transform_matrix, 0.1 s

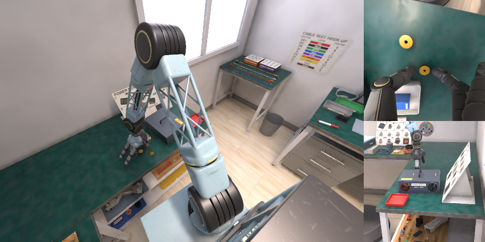R 595 107 27, 0 8 -100, -22 97 8, 41, tips 0 -35 176, 30 124 157, 0 30 178, -30 124 157. Camera 7 159 861, 57 -38 -73, -55 -84 0
matrix: -0.976 -0.217 0.003 0.595 -0.216 0.973 0.082 0.107 -0.021 0.079 -0.997 0.027; gripper: 0.041; thumb: 0.000 -0.035 0.176; index: 0.030 0.124 0.157; middle: 0.000 0.030 0.178; ring: -0.030 0.124 0.157

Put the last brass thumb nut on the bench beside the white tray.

matrix: -0.980 -0.200 0.004 0.595 -0.199 0.977 0.082 0.107 -0.021 0.079 -0.997 0.038; gripper: 0.040; thumb: 0.000 -0.034 0.176; index: 0.030 0.124 0.158; middle: 0.000 0.029 0.178; ring: -0.030 0.124 0.158
